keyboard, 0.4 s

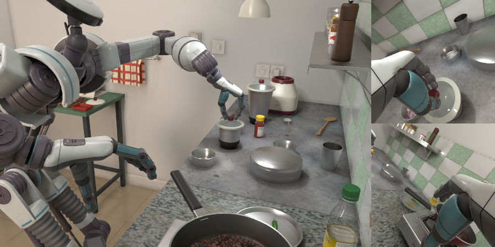R -136 387 614, 45 88 14, 84 -47 27, 119, tips 21 -14 152, 30 130 154, 6 130 155. L 198 479 1333, 1 100 0, -99 1 -16, 19, tips 22 -38 153, 30 -78 155, 5 -77 154. Base. Camera 1523, 1 36 93, 100 -1 0

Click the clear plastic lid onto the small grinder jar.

L> z12 thumb 0 8 0 index 0 -7 0 middle 0 -8 0
